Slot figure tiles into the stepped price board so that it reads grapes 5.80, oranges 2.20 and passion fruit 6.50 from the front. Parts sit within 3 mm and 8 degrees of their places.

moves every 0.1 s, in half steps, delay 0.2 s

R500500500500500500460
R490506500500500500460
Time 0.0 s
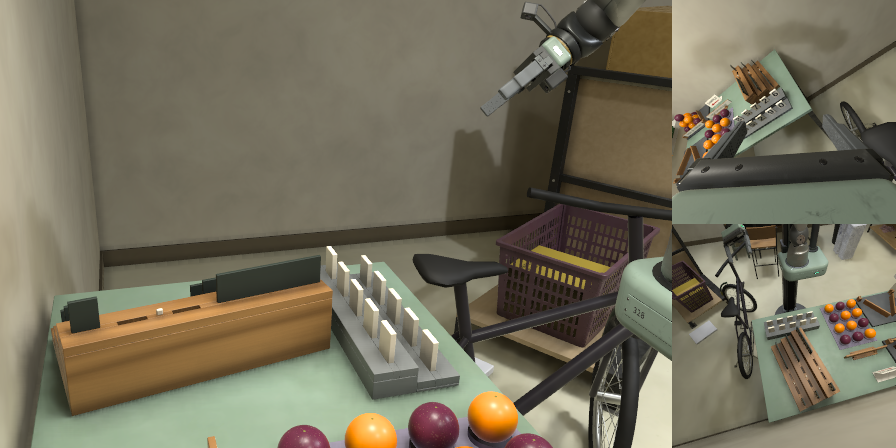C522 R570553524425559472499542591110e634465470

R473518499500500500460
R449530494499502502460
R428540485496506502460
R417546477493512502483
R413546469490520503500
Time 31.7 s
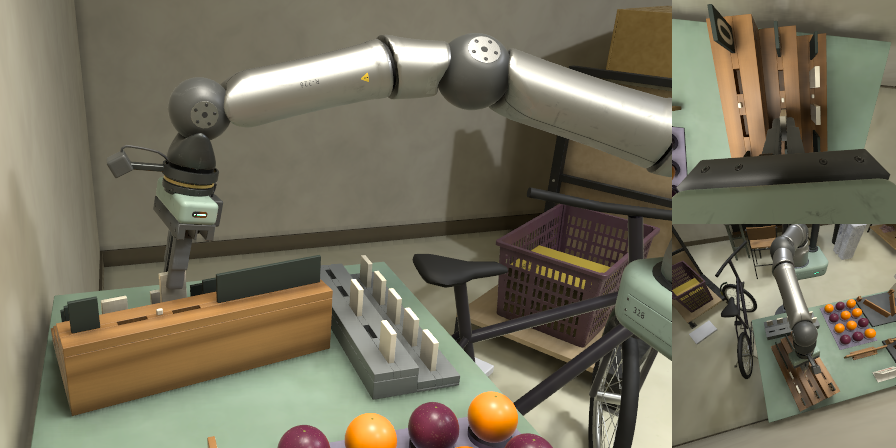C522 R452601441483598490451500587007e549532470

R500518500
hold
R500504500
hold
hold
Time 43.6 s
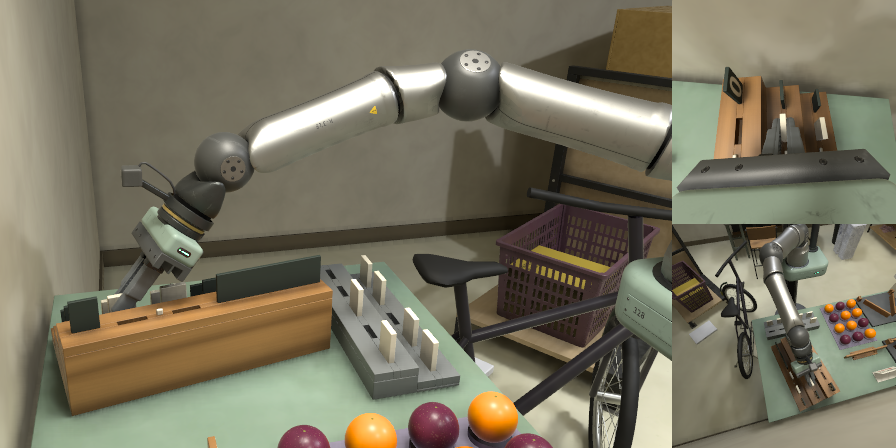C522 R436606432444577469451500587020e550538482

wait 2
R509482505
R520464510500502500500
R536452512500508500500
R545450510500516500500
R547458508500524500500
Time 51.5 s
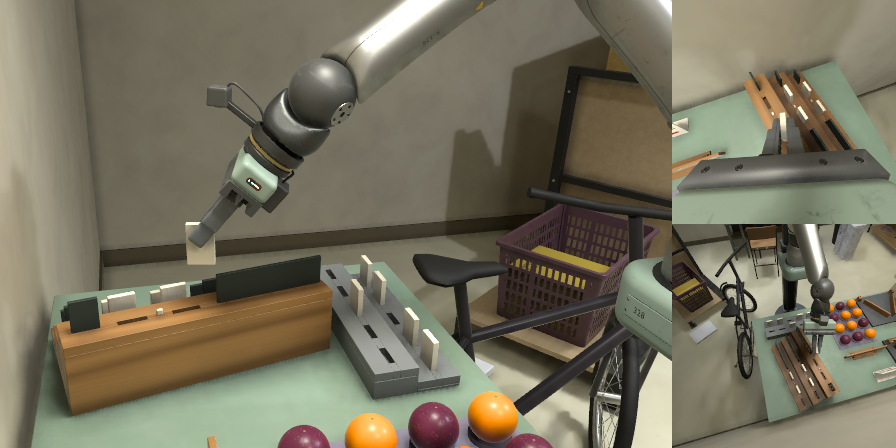C522 R461580431437578494491500600007e572491463

R461510495500464500500
R462518494500464500500
R463524492499466502500
R473528492500478503500
R486528492502490501500
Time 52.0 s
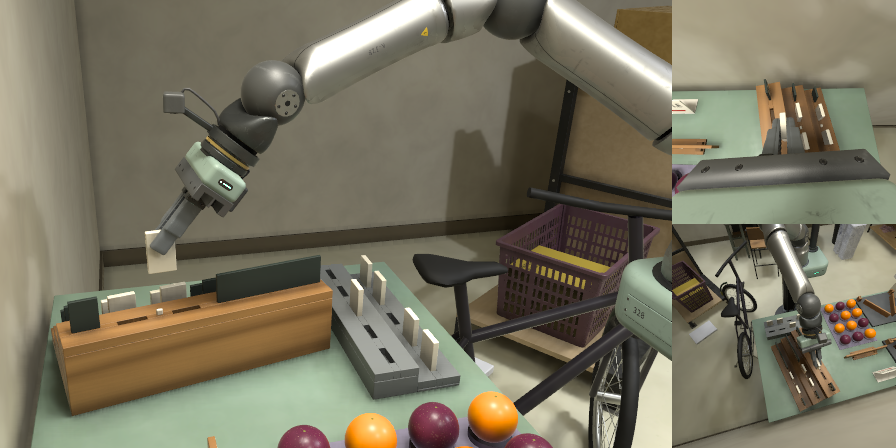C522 R449583429443577473458500591007e562510482

R496516492
hold
R500500500
hold
hold
hold
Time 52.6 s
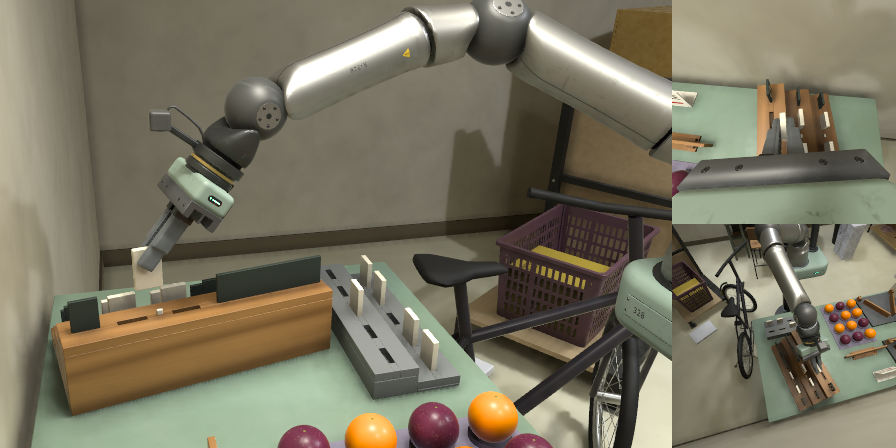C522 R446588428444577469451500587007e558519484

hold
R493504482
R488508466
R488514460
R490518467
R491520478499500502500
R495522486
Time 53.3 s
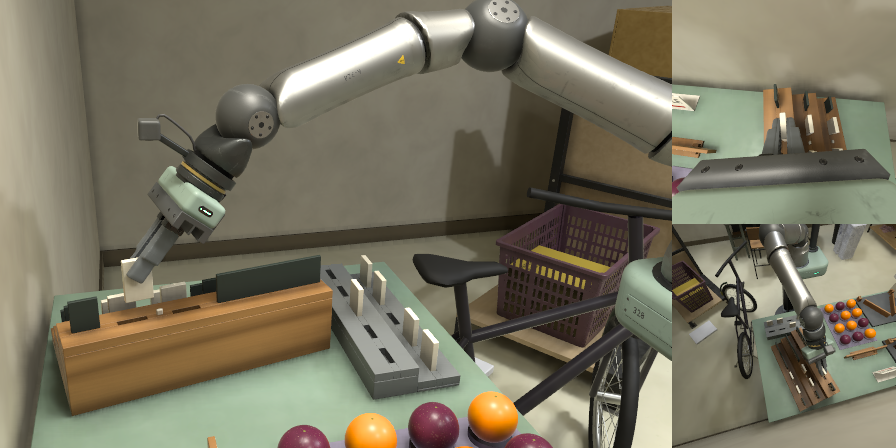C522 R444590422445577469451500587007e555521479

R498520496
R498518499
R500518500
R498520499
hold
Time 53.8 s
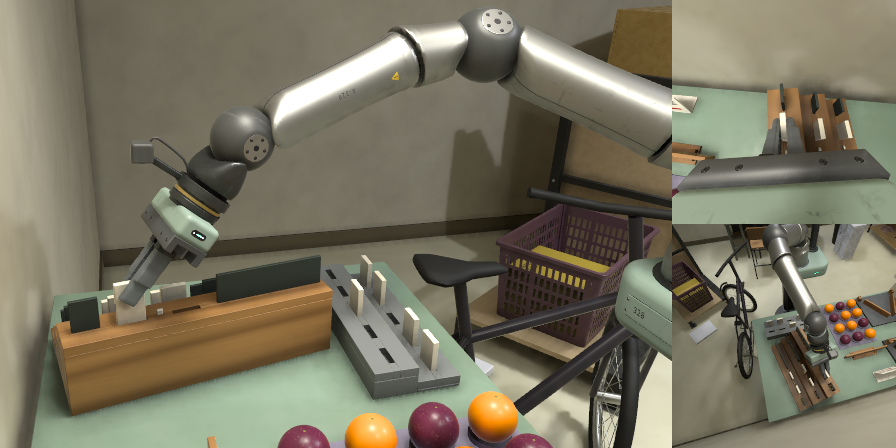C522 R443595419444577469451500587007e553524477

R500502497
hold
hold
R500502497500500500513
hold
R498502499
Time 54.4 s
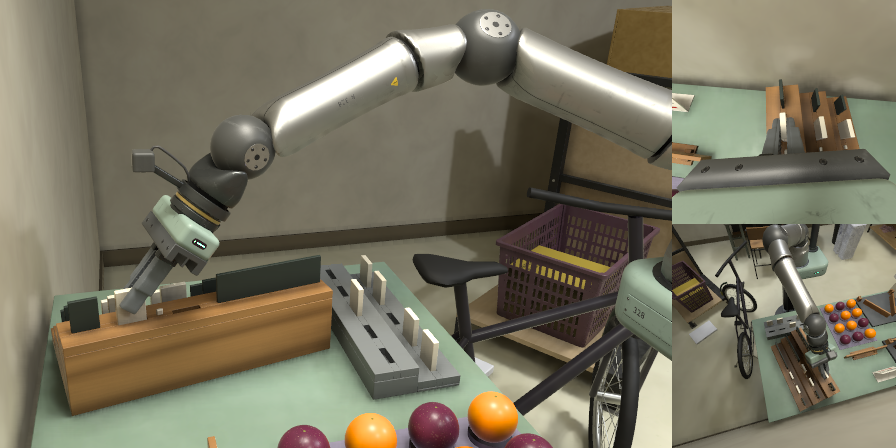C522 R443597419444577469452500587007e553525477

hold
hold
hold
hold
hold
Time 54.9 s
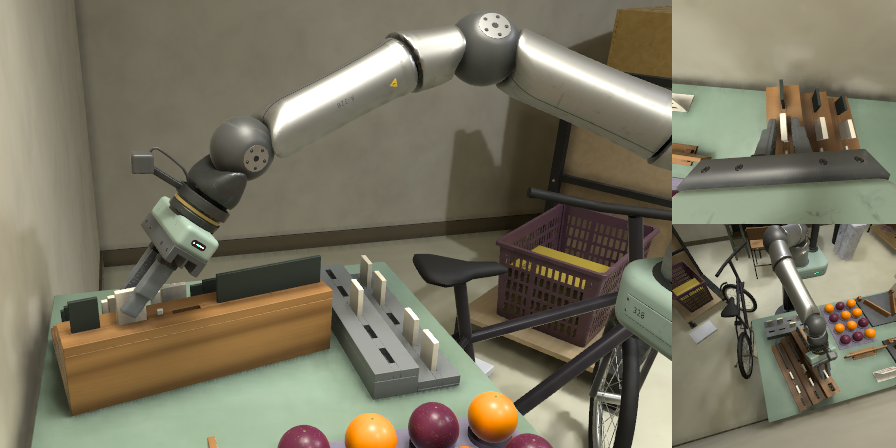C522 R443598419444577469451500587020e552525476

R511484506
R523466510
R539456518500508500500
R551462522498516499500
R553472520500526497500
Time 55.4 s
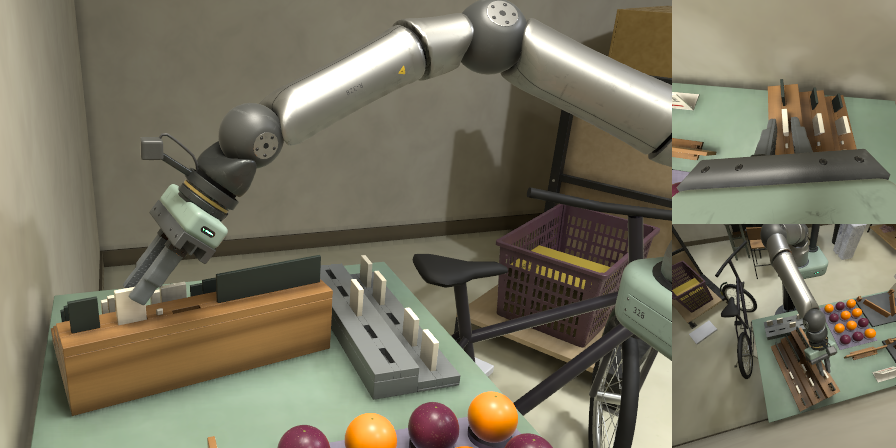C522 R446593420443577470452500588020e555521478

R545484520501532498500
R543490516501536498500
R544494518500536500500
R547496518500536500500
R549496518500538497500
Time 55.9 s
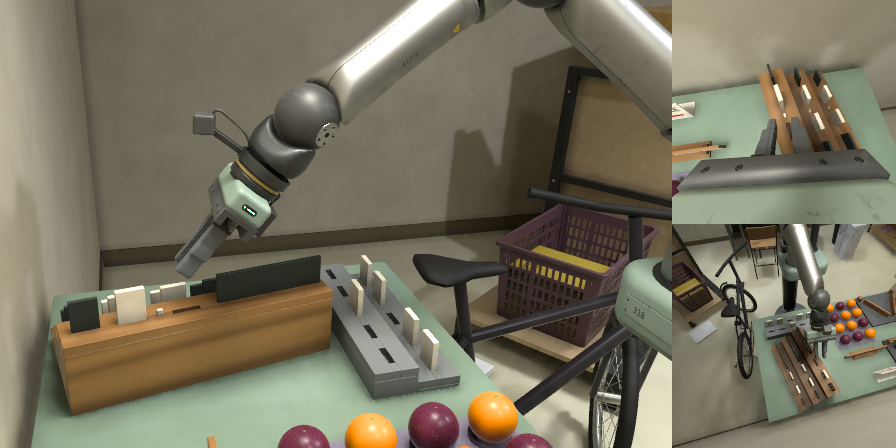C522 R460587426438577486479500598020e566498469

R549496518500538497500e539460426
R551500519500536500500e538468431
R554502519500536500500e534474446
R555504520501538498500
R557506518501538498500
